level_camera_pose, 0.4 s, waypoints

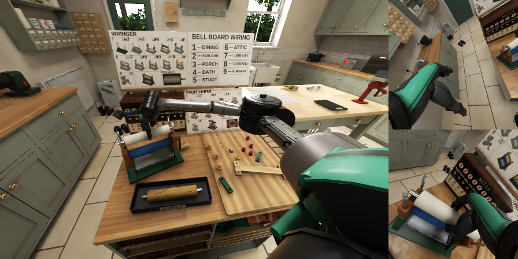R -210 378 474, -2 100 -1, -51 0 86, 38, tips 16 20 124, 23 73 126, 7 73 125, -11 43 56, -22 42 51. L -494 69 101, 0 100 0, 49 0 -87, 96, tips 15 12 123, 21 -106 124, 4 -106 125, -13 -107 122, -28 -104 102. Base. Head -29 35. Camera 574, 1 59 81, 100 -1 0
R448595368498600499449500586038t500500500i500500500m500500500r500500500l500500500 L377517275500600500549500413096t500500500i500500500m500500500r500500500l500500500 B500500500 E500500

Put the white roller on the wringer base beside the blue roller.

R448596369498600499449499586023t502528492i499486497m499486495l501499500
